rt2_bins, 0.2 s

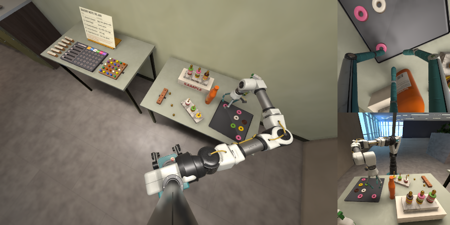R 405 -652 111, 0 1 -100, 23 97 1, 57, tips 0 -35 199, 30 18 199, -30 17 199. Base. Camera 128 -28 1038, 35 -10 -93, -29 -96 -1

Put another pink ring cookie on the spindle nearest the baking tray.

0 132 110 104 128 128 116 171 128 128 128 128 128 128 128 128 128 128 128 128
